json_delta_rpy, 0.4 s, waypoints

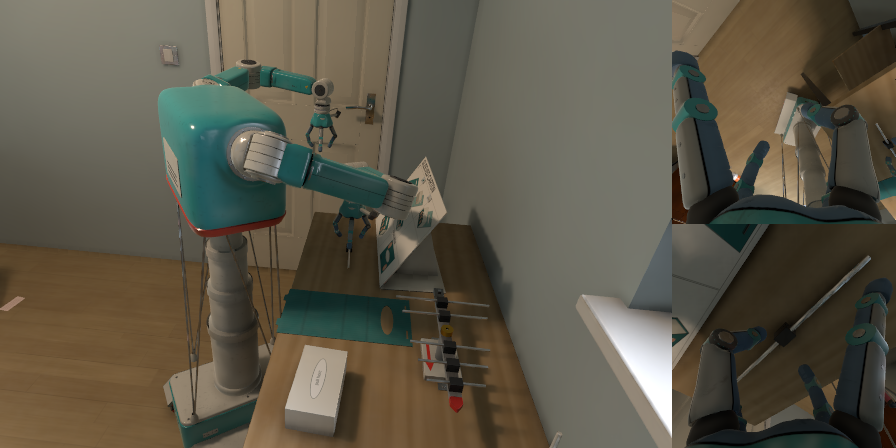R 380 -106 61, -1 0 -100, -84 54 1, 54, tips 0 -34 123, 94 0 111, 0 34 123, -93 0 111. L 479 317 218, -1 0 -100, 88 -47 -1, 54, tips 0 34 123, 96 0 109, 0 -34 123, -95 0 110. Base. Camera -282 -1145 780, 44 76 -49, 88 -48 5

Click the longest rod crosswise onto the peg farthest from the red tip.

{"right": {"position": {"x": -0.3, "y": 0.1, "z": -2.5}, "rotation": {"roll": 0.3, "pitch": -0.5, "yaw": 0.2}, "grip": 0.41, "thumb": {"thumb_x": 0.0, "thumb_y": 2.5, "thumb_z": 0.0}, "index": {"index_x": 2.5, "index_y": 0.0, "index_z": -2.5}, "middle": {"middle_x": 0.0, "middle_y": -2.9, "middle_z": 0.0}, "ring": {"ring_x": -3.1, "ring_y": 0.0, "ring_z": -3.1}}, "left": {"position": {"x": -0.1, "y": -0.2, "z": 0.1}, "thumb": {"thumb_x": 0.0, "thumb_y": 0.0, "thumb_z": -0.1}, "index": {"index_x": -0.4, "index_y": 0.0, "index_z": 0.1}, "middle": {"middle_x": 0.0, "middle_y": -0.1, "middle_z": -0.1}, "ring": {"ring_x": -1.8, "ring_y": 0.0, "ring_z": -1.8}}, "base": {"forward": 0.1, "left": 0.0, "turn_left": 0.0}}
